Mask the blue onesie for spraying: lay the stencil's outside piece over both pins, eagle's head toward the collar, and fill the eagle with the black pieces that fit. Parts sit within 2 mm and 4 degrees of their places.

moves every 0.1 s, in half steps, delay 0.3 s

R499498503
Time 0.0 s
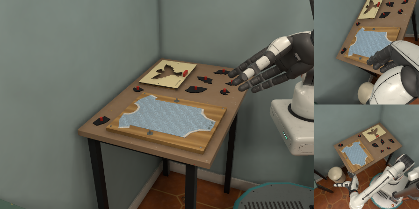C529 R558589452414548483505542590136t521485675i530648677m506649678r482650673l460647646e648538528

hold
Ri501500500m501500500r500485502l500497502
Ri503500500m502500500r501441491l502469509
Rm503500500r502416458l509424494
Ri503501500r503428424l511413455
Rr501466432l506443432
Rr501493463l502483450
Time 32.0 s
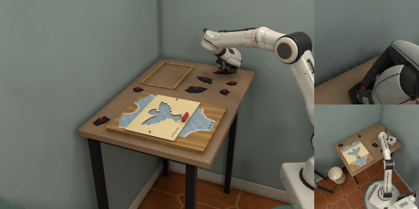C529 R589677666488587549597500524000t522551676i523580678m509562603r486557592l470556583e625605540

Rm500500496l500500497
R501494497t500505499m500500498
R497484492
R490470485500498500500
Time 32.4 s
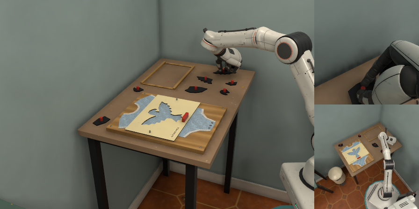C529 R589677666489587549597500524000t522551676i523580678m509562598r486557587l470557579e625605541

R482452476500492500500
R475440466500484500500
R469442453498476501500
R462454446498468501500
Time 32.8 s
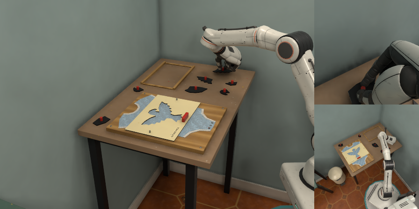C529 R587671663487587548596499526000t521551676i523580678m509563597r486558586l470557578e626603538

R459472443501462502500
R458486441501462502500
R457494440500462500500r499501499
R456498441498462501500t501506499i501495499m500500499r499501498l500501499
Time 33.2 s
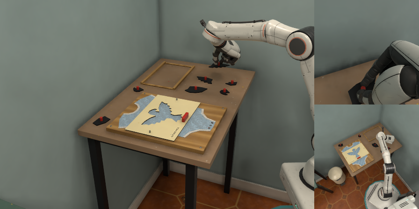C529 R578661652476587544588500548000t521551676i523580678m509563597r486558586l470557578e632595526

R457498442499462503500i501494498m500500498
R458498444499462503500t501507498m500500497r500501497l500501498
R457498442498462501500i501493498m500500496l501501498
R455498443498462501500r500501497
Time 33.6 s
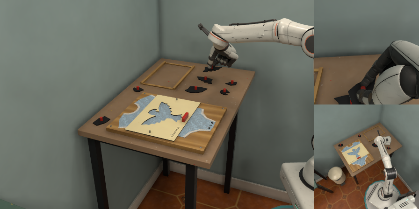C529 R567661639465586536571500571000t521551677i523580678m509563596r486559585l469558577e639590515

R455498443498462501500r500501498l501500499
R455498443498462501500
R455498443499462503500
R454498446499462503500
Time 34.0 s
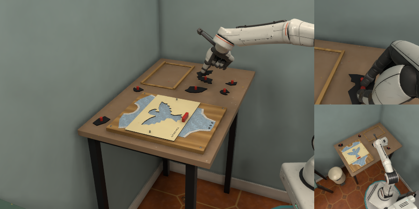C529 R558661627457587526551500586000t522551676i523580678m509563593r486559583l469559575e644588509

R453498445498460501500
R453498445498460501500
R453498445499462503500
R453498445499462503500
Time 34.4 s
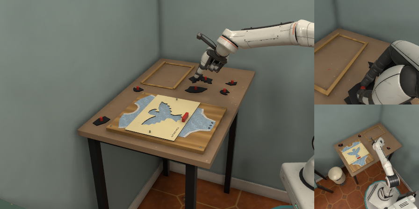C529 R546661612451587510520500598000t522551676i523580678m509563592r486560582l469558575e649586503

R452498443498460501500
R452498446498462501500
R452498446497462502500
R451500444497460502500
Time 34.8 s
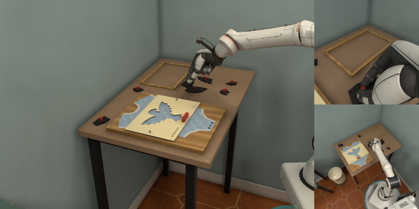C529 R536661599450587496491499600000t522551676i523580678m509563592r486560582l469558575e651586502

R449498445499460503500
R448496443499462503500
R443498437497464502500
R439502430497468502500
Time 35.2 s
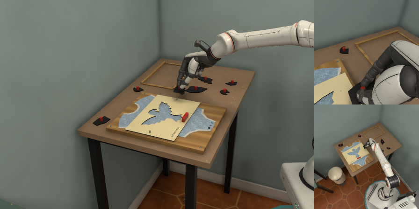C529 R525661586454587482463500593000t522551676i523580678m509563592r486560582l469558575e649587503

R445510436499478503500
R456518445498488501500
R476522468
R491524489
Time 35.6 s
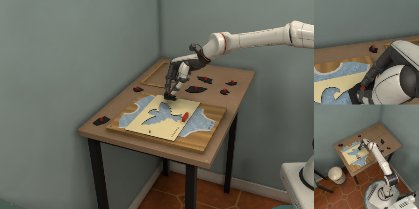C529 R513662572459587472443500582000t522551676i523580678m509563592r486560582l469558575e644587506

R500516500
R503506501499500503500t500505499i500496499
R503498501t500504499m500500502r500500502l500500501
Rl501499502
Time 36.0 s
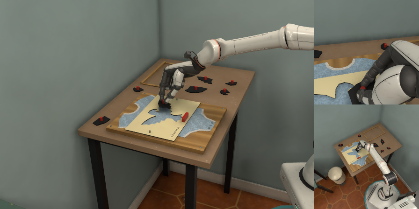C529 R510667567460587471442500581000t522551676i523580678m509563592r486560582l469558575e642588506

Rm500500503r500499503
Rl501499502
hold
hold
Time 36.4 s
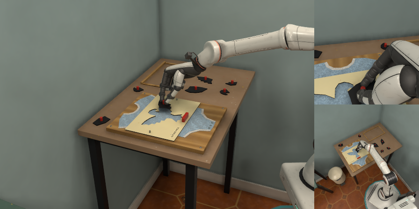C529 R510667568459586470442500581000t521551677i523580679m509563594r486559584l470557576e643588506

hold
R504504499503502501500
R508510497
R506510498503502501500
R504510499
R502508499
